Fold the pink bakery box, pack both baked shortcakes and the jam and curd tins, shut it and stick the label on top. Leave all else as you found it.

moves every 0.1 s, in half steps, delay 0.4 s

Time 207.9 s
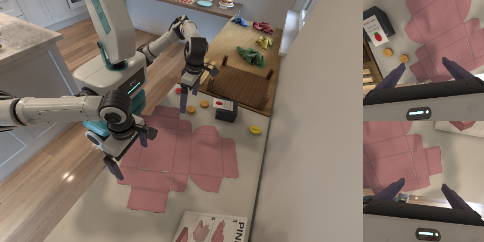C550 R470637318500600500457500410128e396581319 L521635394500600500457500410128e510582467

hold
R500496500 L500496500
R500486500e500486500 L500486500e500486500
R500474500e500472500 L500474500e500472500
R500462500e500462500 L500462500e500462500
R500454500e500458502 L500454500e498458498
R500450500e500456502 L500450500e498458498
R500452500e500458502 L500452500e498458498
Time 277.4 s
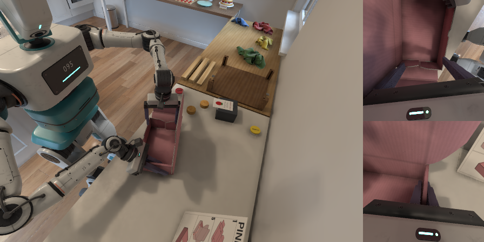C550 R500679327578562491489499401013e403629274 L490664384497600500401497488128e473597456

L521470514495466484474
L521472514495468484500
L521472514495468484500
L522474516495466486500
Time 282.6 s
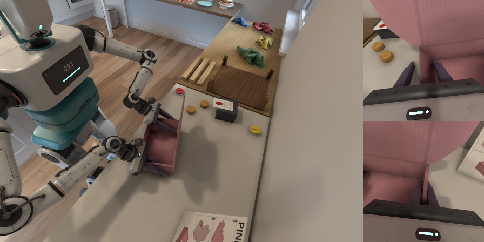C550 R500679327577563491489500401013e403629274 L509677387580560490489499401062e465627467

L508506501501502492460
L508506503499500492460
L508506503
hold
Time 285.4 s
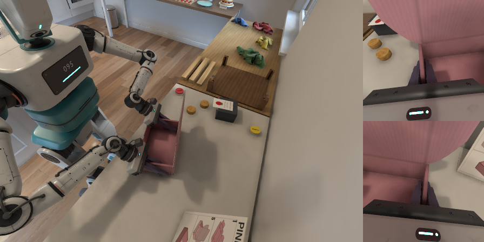C550 R500679327577563491489500401013e403629274 L508679387577563489487499401014e465628468

R506504495499502488540 L508510503501498486540
R509490493497502486540 L512494501501500484540
R512476495497502488540 L514480501501500484540
R508456497500502498540 L510462499499500492540
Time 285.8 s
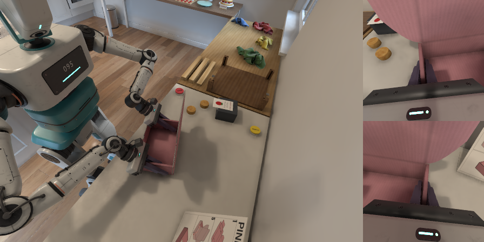C550 R500679327577563491489500401013e403629274 L508679387576564489487499401014e465627468

R496436500503500512500e517458492 L498444500501500506533e512466499
R482416502505500530500e535432493 L486422503504498524500e520446498
R476406504506500542500 L477410510505500536500e518440502
R481438508505498530500 L466422543505502536500e507444535
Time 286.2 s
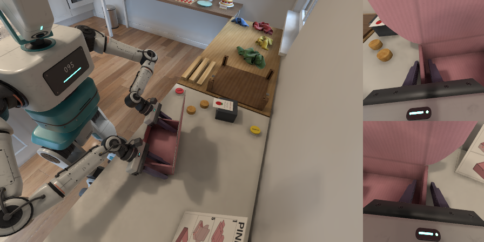C550 R501676326578561490487500401053e404628273 L509677387578562490487500401052e466626468

R490478505501498512500 L467448581504502526500
L493490605502502518500
L528526612501502514500
L558542607503502512500
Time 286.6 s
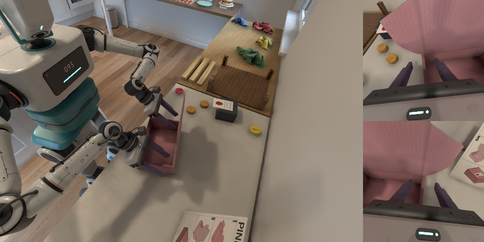C550 R498657327563577492487500401076e411615272 L506659389565576492487500401076e469614471

L577542597503502510500
L592532586501502510500e470484547
L603520575501502510500e490482519
L612502562503502510500
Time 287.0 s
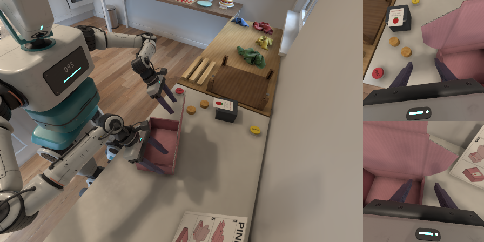C550 R497656327561579492488500401076e411615273 L507659412554584492486500401076e460612493

L617494548503502510500
L618490536501502510500
L613494526501502508500
L576496515502502504500
